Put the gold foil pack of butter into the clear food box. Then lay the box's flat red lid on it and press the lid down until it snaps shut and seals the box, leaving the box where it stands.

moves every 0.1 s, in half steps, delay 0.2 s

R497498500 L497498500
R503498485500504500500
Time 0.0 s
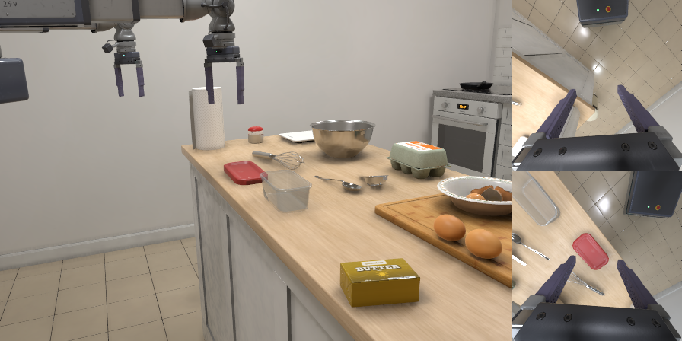C515 R481534543500600500410500544080e458471535 L394533631500600500410500544080e374471615

R512498459502508499500
R524498428503512497500
R532498401503518497500
R534498388503522497500
R536498384503522497500
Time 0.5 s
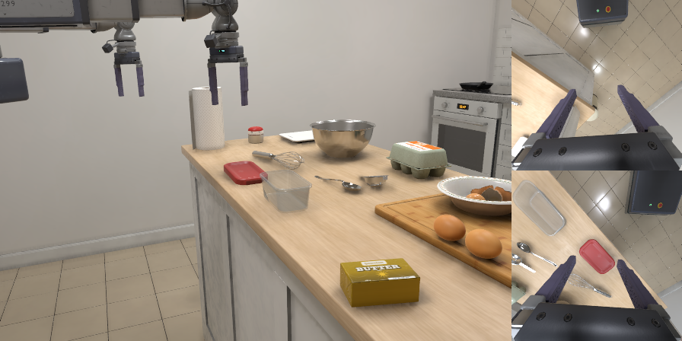C515 R485534532501600501413500550080e460471527 L394533631500600500410500544080e374471615

R538496386502522499500
R538496386502522499500
R538496386502522496500
R536496387502522496500 L498498501
R536496387500522497500
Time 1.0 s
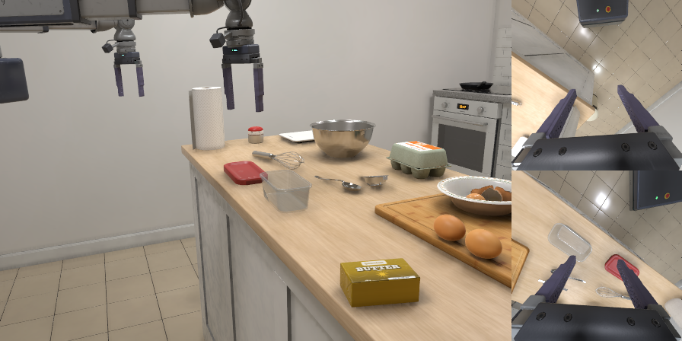C515 R496534501503600504425499567080e468471500 L394533630500600500410500544080e374471615

R538496386500522497500
R537496388502520496500
R538496386502520496500
R538496386502522496500
R538496386500522497500
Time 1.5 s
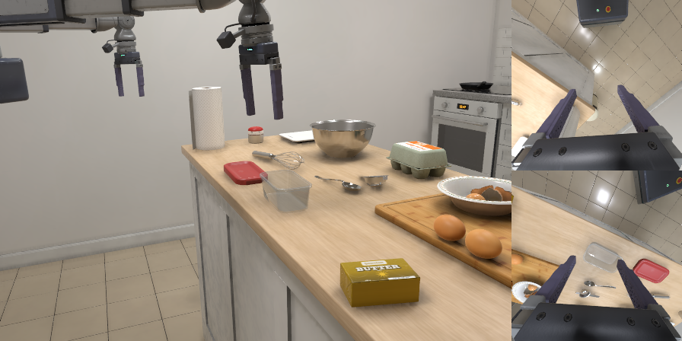C515 R507533470507600506440499580080e477471473 L394533631500600500410500544080e374471615

R536496387500522497500
R538496386501522494500
R536496387501522494500
R537496388500522497500
R537496388500522497500
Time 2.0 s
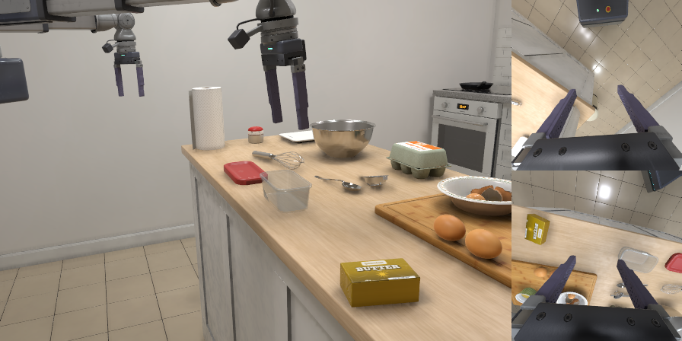C515 R517533439511599506458500591080e486471446 L394533631500600500410500544080e374471615

R539496387499520496500
R538494386501520494500
R538494386501522494500
R534494394500520497500
R528494409500518497500
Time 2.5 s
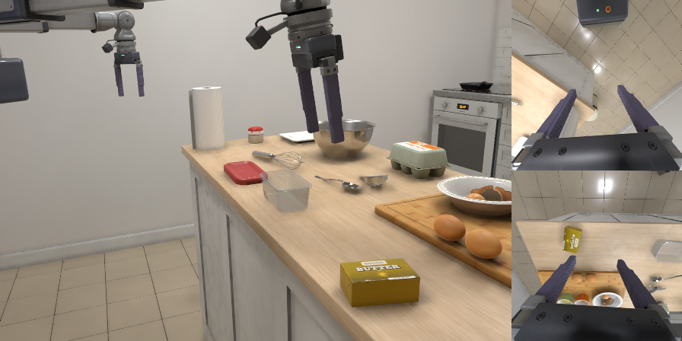C515 R528533408515599504477500597080e495471420 L394533631500600500410500544080e374471615

R521494431500514497500
R514494452499510498500
R508494472499506498500
R504496486
R501496494
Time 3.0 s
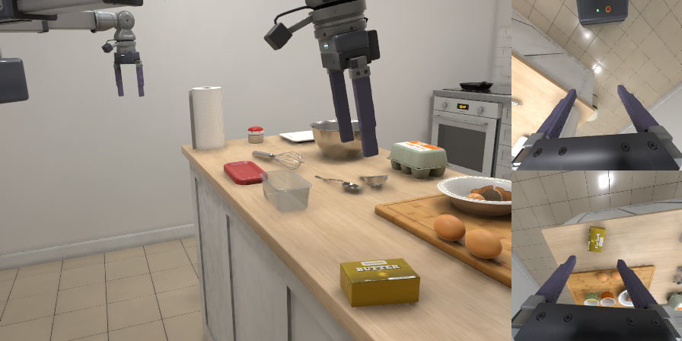C515 R535533388518598502490499599080e502471400 L394533630500600500410500544080e374471615

R500496497
hold
hold
hold
R498500501 L498502501
R498508501e501514502 L498512501e502514499
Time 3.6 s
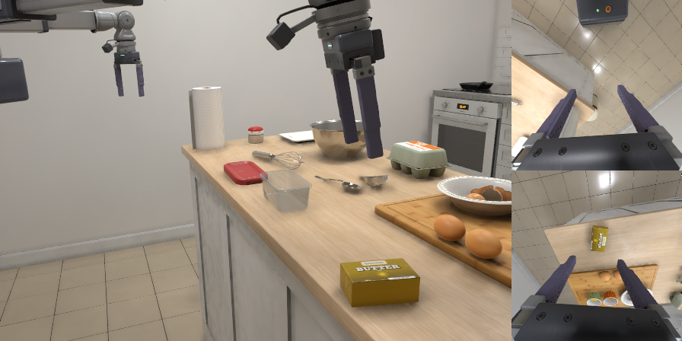C515 R535533386518598502491500600080e502471398 L394533630500600500410500544080e374471615

R498522501e501526502 L498526501e502526499
R498536501e501538502 L498538501e502538499
R498546501e503544500 L498550501e502544499
R498554501e506546501 L498558501e502546499
R498554501e506544501 L498556501e500544500
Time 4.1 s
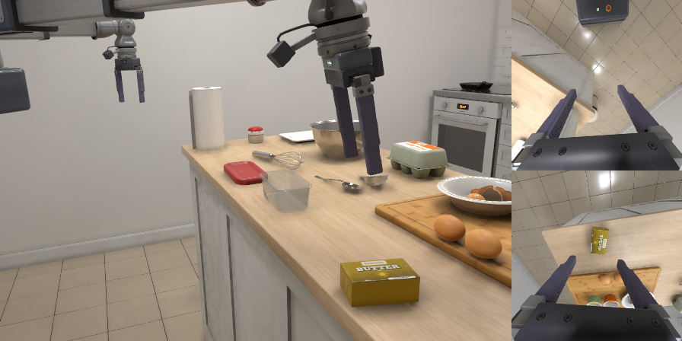C515 R535539386518598502491500600080e502476398 L394540630500600500410500544080e374476615

R497550503e503544500 L498554501e500544500
R497552503e501544502 L498556501e500544500
R498554501e503544500 L498558501e500544500
R498554501e503544500 L498558501e500544500
R498552501e503544500 L498556501e500544500
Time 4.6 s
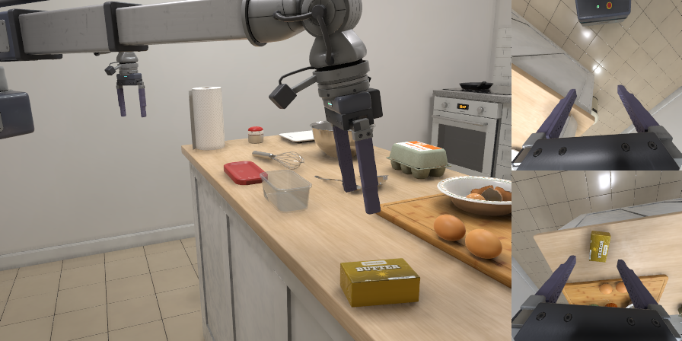C515 R535552386517598502491500600080e503489398 L394553630500600500410500544080e374489615

R498550501e501544502 L498554501e500544500
R498552501e501544502 L498556501e500544500
R498550501e501544502 L498554501e500544500
R498544501e498544501 L498548501e500544500
R498532501e497536500 L498536501e500536500
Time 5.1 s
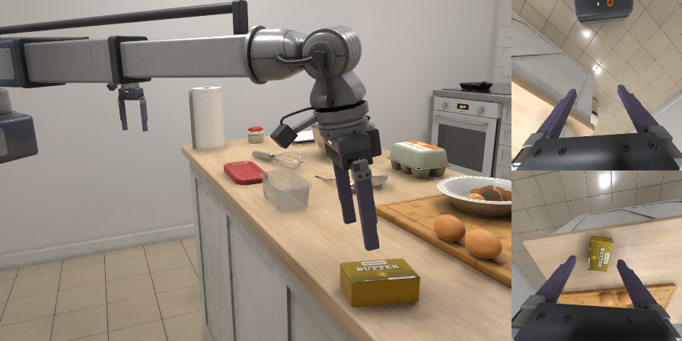C515 R535564386517598502491500600080e503501398 L394565630500600500410500544080e374501615

R498514501e497520500 L498518501e500520500
hold
hold
hold
hold
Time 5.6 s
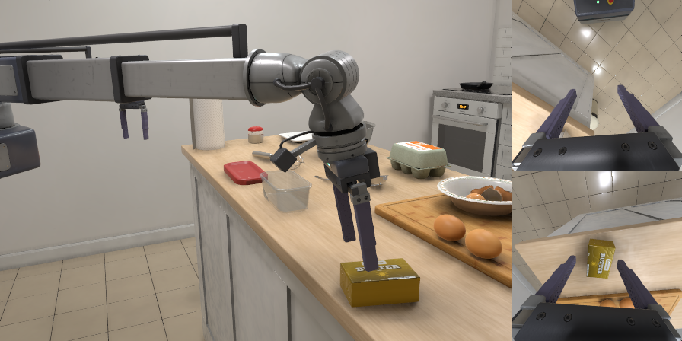C515 R535570386518598502491500600080e502509398 L394571630500600500410500544080e374509615

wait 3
R495496507500502500500
R495496512
R495496512500502500500
R496496508
R497496505
hold
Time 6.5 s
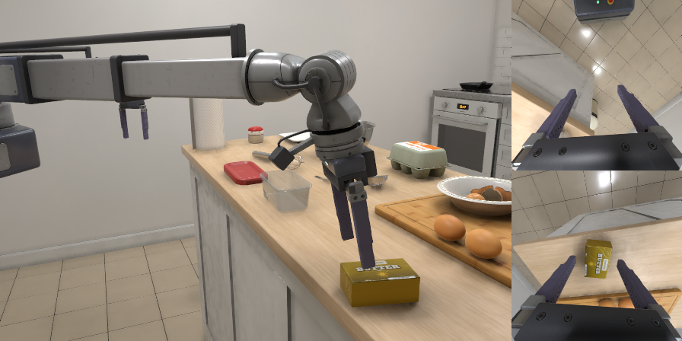C515 R535570388518598502492500600080e502508400 L394571630500600500410500544080e374508615

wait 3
L500500503
R498506501e501510502 L500510503e500510500
R498522501e501528502 L498526501e500528500
R498538501e501540502 L498542501e500540500
R498544501e501544502 L498546501e500544500
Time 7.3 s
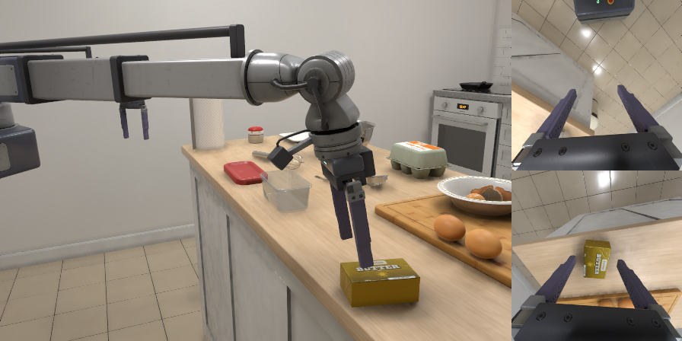C515 R535571388518598502492500600080e501509400 L394572630500600500410500544080e375509615

R498538501e501542502 L498542501e500542500
R498522501e501526502 L498526501e500526500
hold
hold
hold
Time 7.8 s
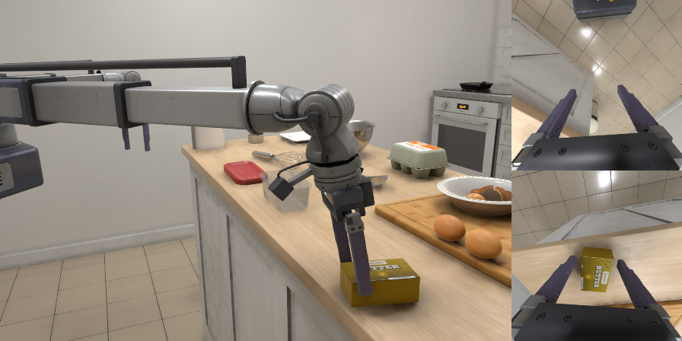C515 R535581389518598502492500600080e501519400 L394582630500600500410500544080e374519615

hold
R498496501500500500495
hold
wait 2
R498496501499500498495
hold
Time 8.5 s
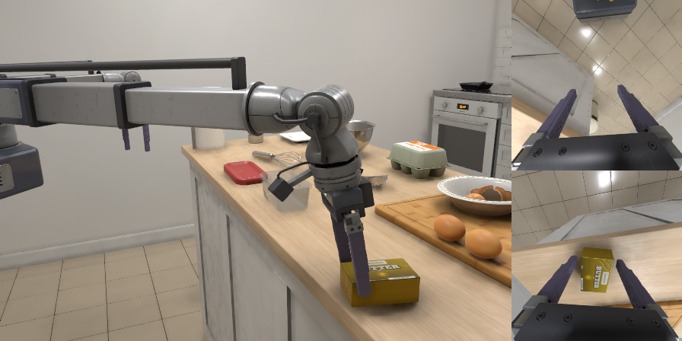C515 R535581389518598502492500600075e501519400 L394582630500600500410500544080e374519615

R498496501500500500495
hold
R500496500500500500495
hold
R498496501500500500495
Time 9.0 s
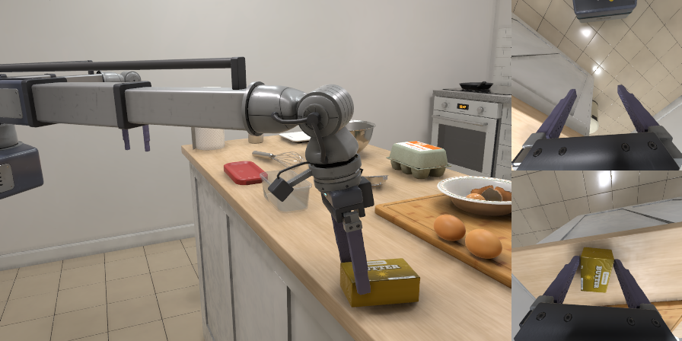C515 R535581388518598502492500600062e501519400 L394582630500600500410500544080e374519615

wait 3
R498496501500500500495
L498498501
R498488501500500500504e501492502 L498490501e500492500
R498472501e501476502 L498476501e500476500
R500454503e498462501 L498458501e500462500
R498440501e496456501 L497446503e500456500
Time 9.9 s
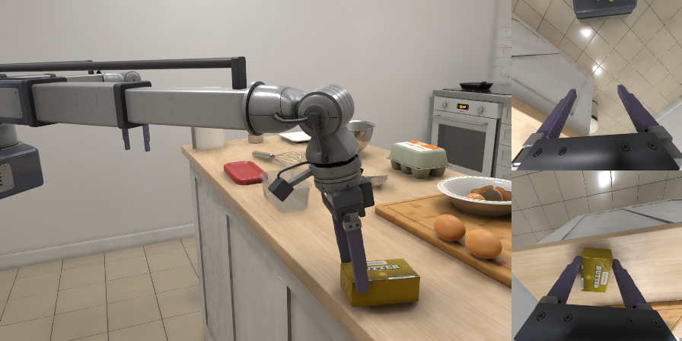C515 R535581388518598502492500600060e502519400 L394582630500600500410500544080e374519615

R498434501e493454501 L498440501e500454500
R498436501e494456499 L498442501e502456499
R498438501e498456501 L498442501e502456499
R498446501e501456502 L498450501e500456500
R498460501e504466502 L498464501e500466500
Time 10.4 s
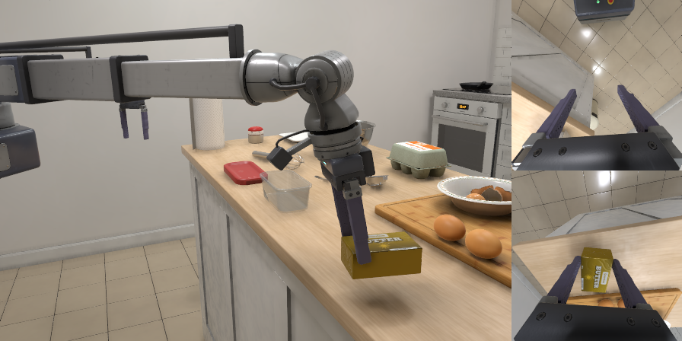C515 R535569389519598502492500600059e501507400 L394570630500600500410500544080e374507615

hold
hold
L498502501
hold
hold
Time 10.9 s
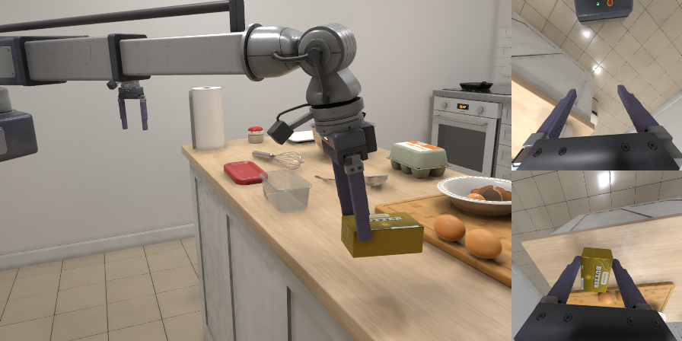C515 R535562388518598502492500600059e502500400 L394563630500600500410500544080e374500615

R493494526499510498500
R488494554499520498500
R484494584499528498500
R482494601502534499500
R481494609502536499500
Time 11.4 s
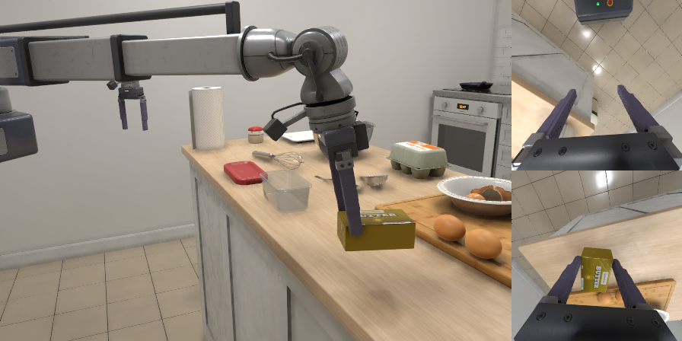C515 R533562396518598499502500600059e500500406 L394563630500600500410500544080e374500615

R480494608502538499500
R479496609500538500500
R481496609500538500500
R481496609502538499500
R480496608502538499500
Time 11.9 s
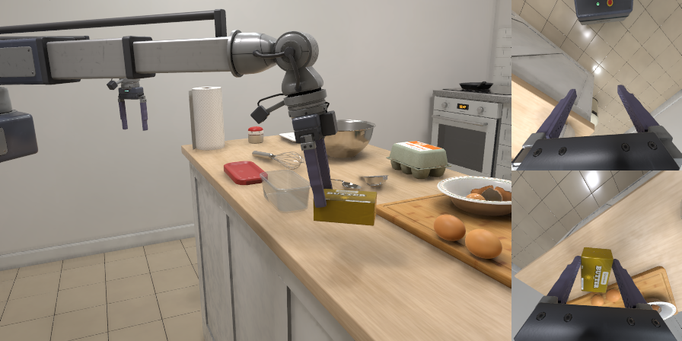C515 R528562424517598493536500593059e494500435 L394563630500600500410500544080e374500615

R479496609502538499500
R480496608500538500500
R479496609500538500500
R480496608502536499500
R480496608502536499500
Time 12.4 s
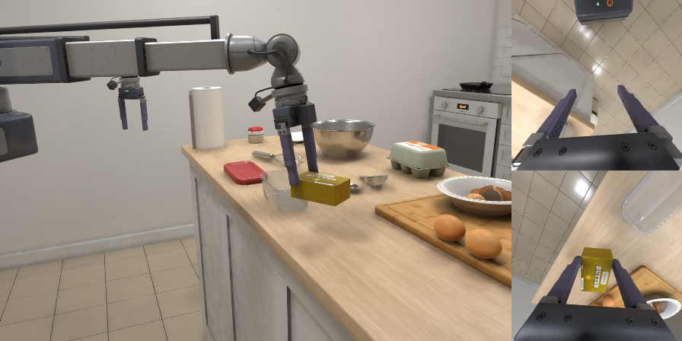C515 R523562454513598488566500575059e490500463 L394563631500600500410500544080e374500615

R479496609502538499500
R479496609500538500500
R479496606500538500500
R481496596502534499500
R484496581502528499500
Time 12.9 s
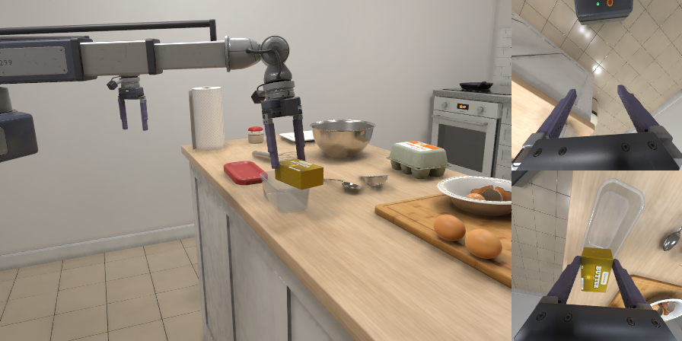C515 R518562483509598484588500548059e487500490 L394563631500600500410500544080e374500615

R488496557500520500500
R492496538500514500500
R494496521500508500500
R495496512500504500500
hold
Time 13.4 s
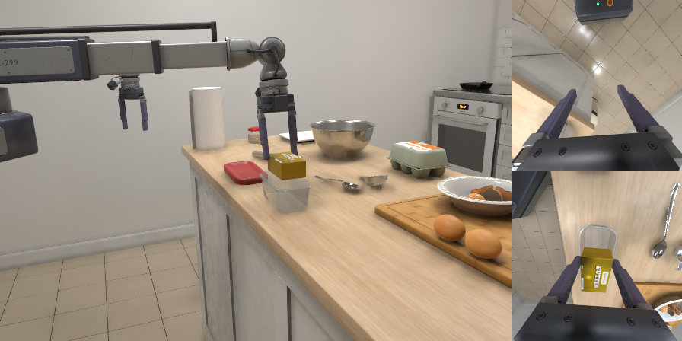C515 R515562500505598483596499528059e486500507 L394563631500600500410500544080e375500615

R498496504
hold
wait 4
R496496498
hold
hold
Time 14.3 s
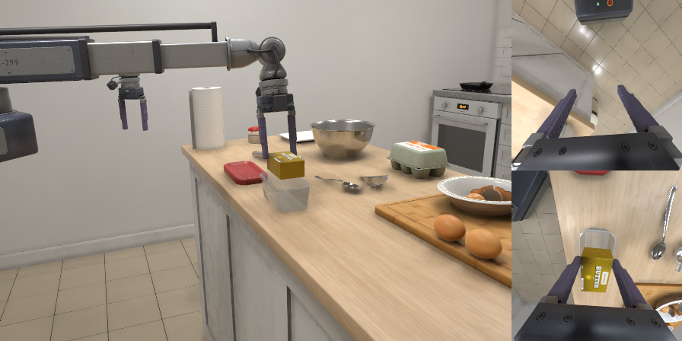C515 R515562501505598483596500527059e486500508 L394563631500600500410500544080e374500615

hold
R497498500504500502500
R496500498511500504500
R499502496519500505500
R499500496526502507500
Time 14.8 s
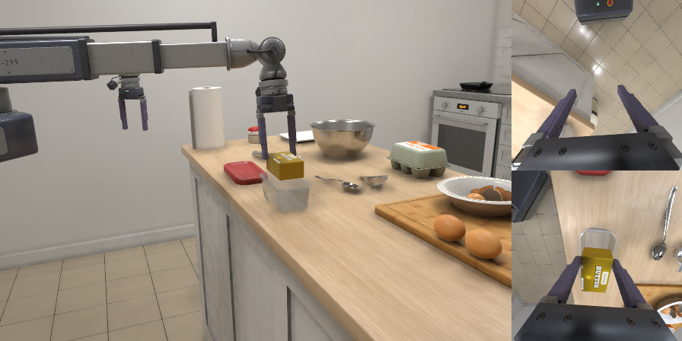C515 R514563500504599486596500527059e486500507 L394563631500600500410500544080e374500615

R498498494528502508500
R499494493526500507500
R501490494525500505500
R499490496522500505500
R497490497515500506500
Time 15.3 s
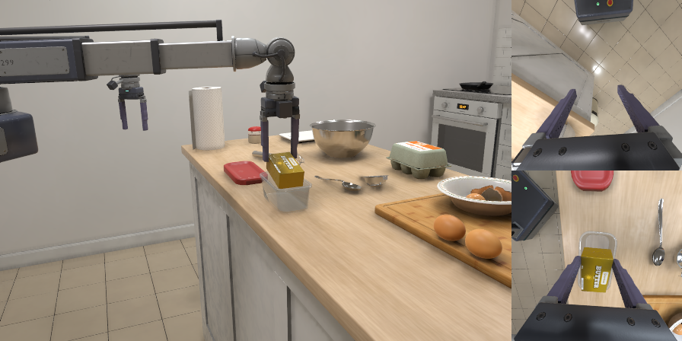C515 R515563499498599510596500526059e490500494 L394563631500600500410500544080e374500615

R499490498510500502500
R499494498506500501500
R497494500
hold
hold
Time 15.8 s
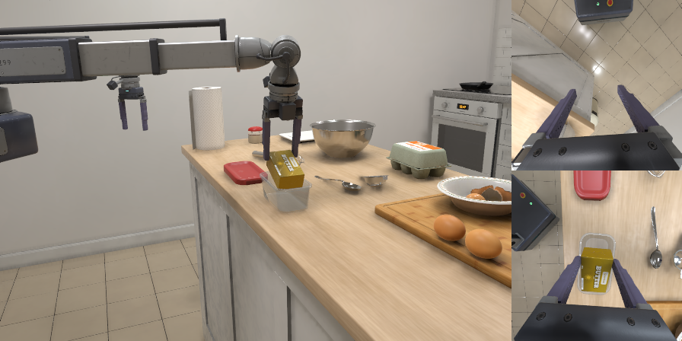C515 R515562498495597522596499526059e493500486 L394563631500600500410500544080e374500615

R497500500 L498504501
R497514500e502518499 L497516500e500518500
R498530501e503534500 L497534500e500534500
R500542500e503542500 L498544501e500542500
R500540500e503546500 L498544501e500546500
R497530500e502534499 L498532501e500534500
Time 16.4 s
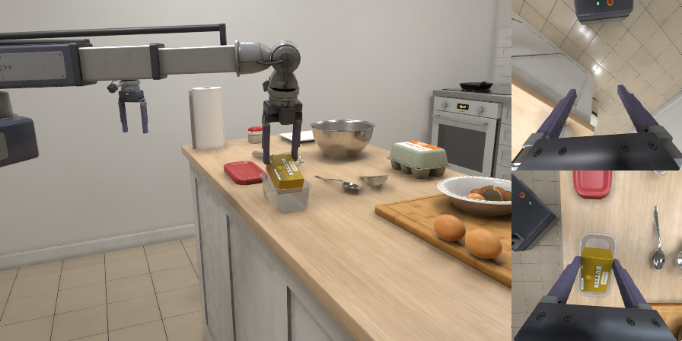C515 R515565498495597522596499526059e493504486 L394567630500600500410500544080e374504615

R497512500e500518500 L497516500e500518500
L497502500
hold
hold
hold
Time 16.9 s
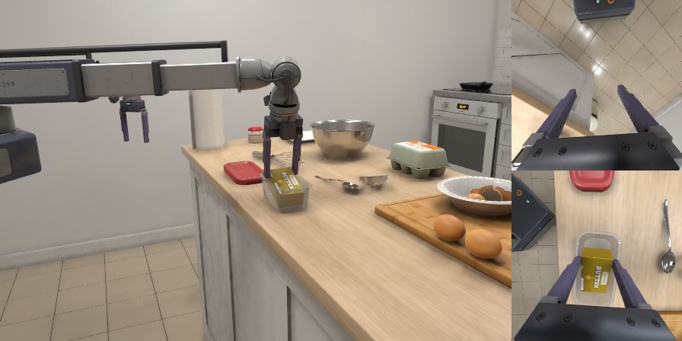C515 R515573498495598521596500526059e493511486 L394574631500600500410500544080e374511615

R498496501500500500512
hold
hold
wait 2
R497498500
hold
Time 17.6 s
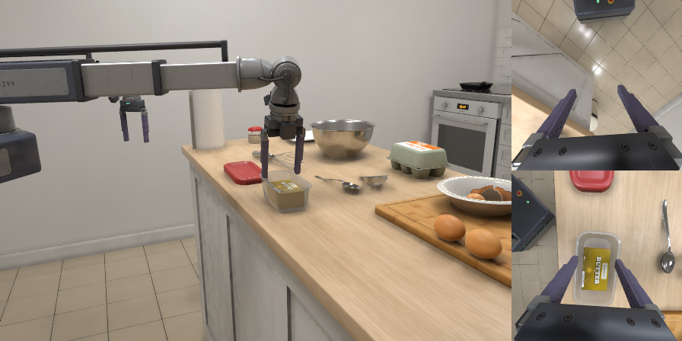C515 R515572498495597522596500526071e493511486 L394574631500600500410500544080e374511615

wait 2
R498494501 L498494501
R498484501e501486502 L498484501e500486500
R498472501e501476502 L498474501e500476500
R497472500e500476500 L497474500e500476500
R497484500e500486500 L497484500e500486500
Re500498500 Le500498500
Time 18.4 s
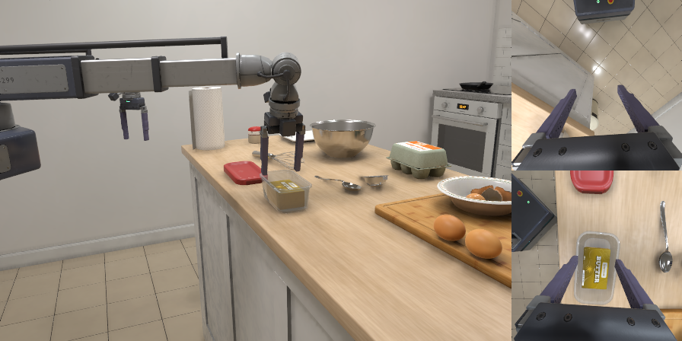C515 R515570498495598522596500526071e493509486 L394571631500600500410500544080e374509615

hold
R498496501
hold
R497496505500500500460
R493498529497498500500
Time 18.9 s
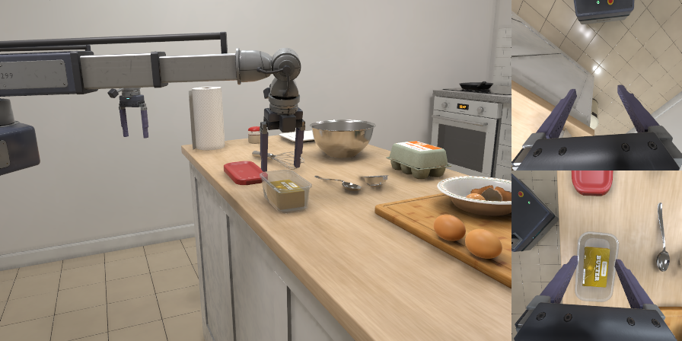C515 R515568498495597522596500526071e493507486 L394570630500600500410500544080e374507615

R486500558493498498500
R479502590490498498500
R474500610489498496500
R472500620489496496500
R472500622489496496500 L498498501
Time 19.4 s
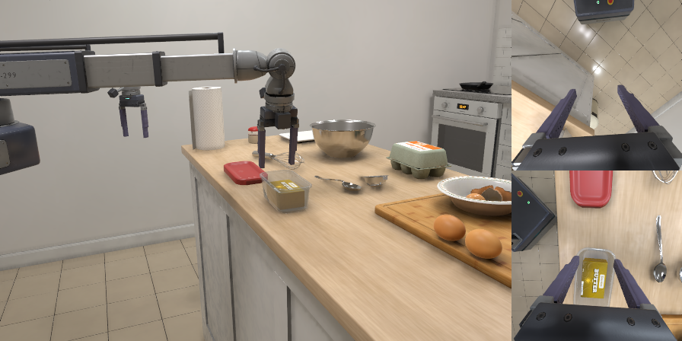C515 R512569510495598517596500528062e490507498 L394570630500600500410500544080e374507615

R473500621487496497500
R473500618489496496500
R476498606489496496500
R479498590492498496500
R484498565495498497500
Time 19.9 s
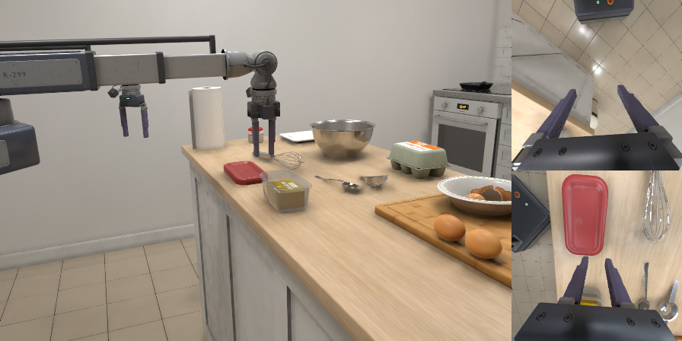C515 R505570542498600506595500531031e482507531 L394570631500600500410500544080e375507615

R487498544496498498500
R492498525
R496498514
R497498505
R497498503
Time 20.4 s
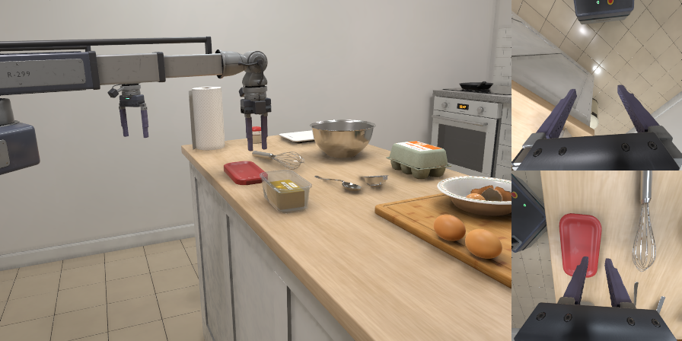C515 R502570558500600500595500533031e479507548 L394570631500600500410500544080e374507615

hold
hold
hold
R497508500e500510500 L499508498e500510500
R497524500e500528500 L497526500e500528500
R500540500e501540502 L498542501e500540500
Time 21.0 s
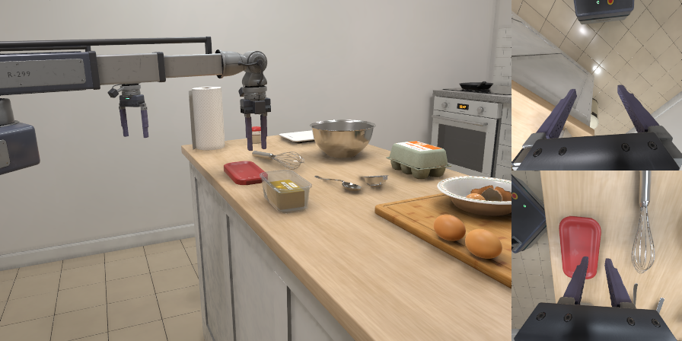C515 R502570559500600500595500533031e478507549 L394570631500600500410500544080e374507615

R500548500e501546502 L498548501e500546500
R497546500e500546500 L497548500e500546500
R497538500e500542500 L497540500e500542500
R497522500e500526500 L497524500e500526500
R498506501
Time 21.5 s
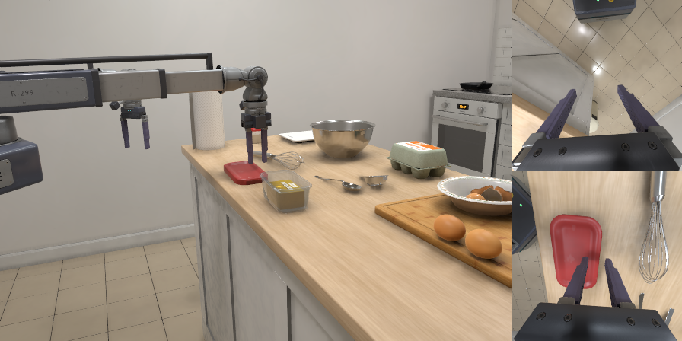C515 R502581559500600500595500533031e478517549 L394581631500600500410500544080e374517615

hold
hold
L500498500
hold
hold
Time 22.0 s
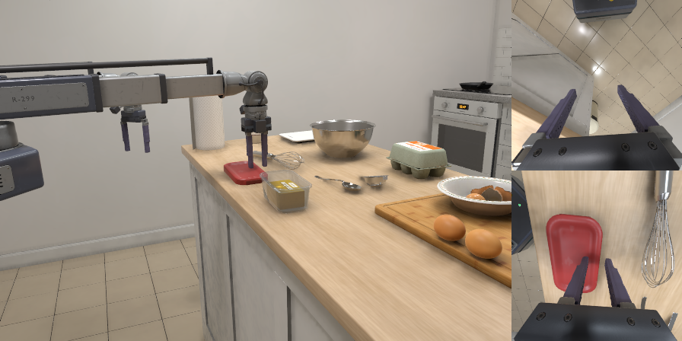C515 R502583559500600500595500533031e478520549 L394583631500600500410500544080e374520615

R499500498 L497500500
R499502498 L497504500
R497504500 L498504501
R498504501 L498506501
R498496501 L497498500
L500496500
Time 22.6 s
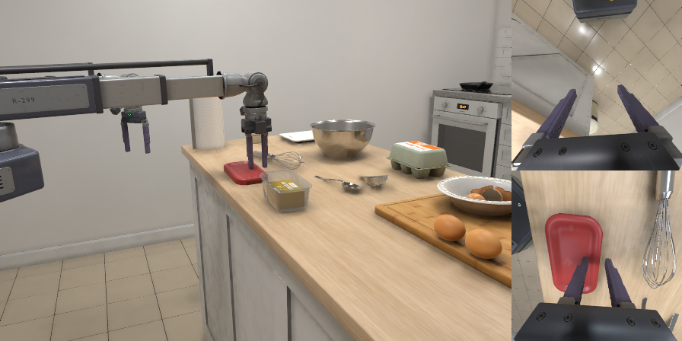C515 R502584559500600500595500533031e479521549 L394584631500600500410500544080e375521615

hold
hold
L497498500
R499498498500500500495
hold
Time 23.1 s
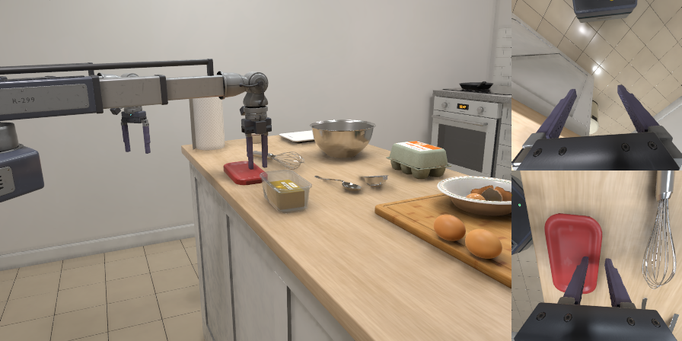C515 R502584559500600500595500533031e479521549 L394584631500600500410500544080e375521615

hold
R498498501500500500495
R498498501500500500495
R497498500500500500495
R497498500499500498495
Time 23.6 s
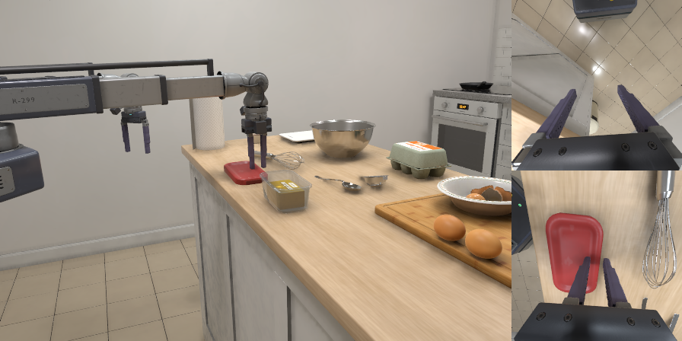C515 R502584559500600500595500533024e479521549 L394584631500600500410500544080e375521615

R497498500499500498495
R498498501502500499495
R498498501500500500496
R499498498500500500497
hold
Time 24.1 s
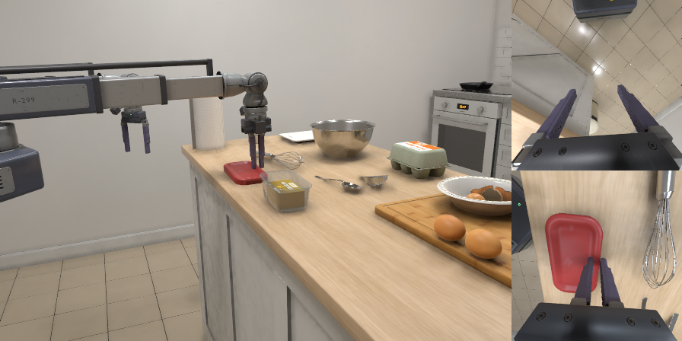C515 R502584559500600500595500533012e478521549 L394584631500600500410500544080e375521615

R497498500500500500497
hold
R498498501
hold
R498498501500500500497
R497496500
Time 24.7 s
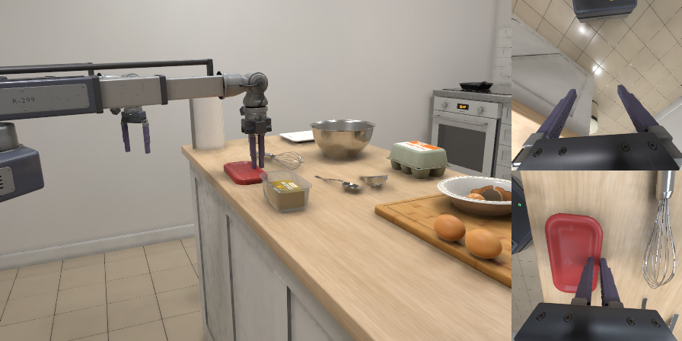C515 R502584559500600500594500533011e479521549 L394584631500600500410500544080e375521615

R497488500e499492498 L497490500e500492500
R499474498e499476498 L497474500e500476500
R499456498e500462500 L497458500e500462500
R497444500e500456500 L498446501e500456500
R498438501e500454500 L498440501e500454500
R498440501e500456500 L497440500e500456500
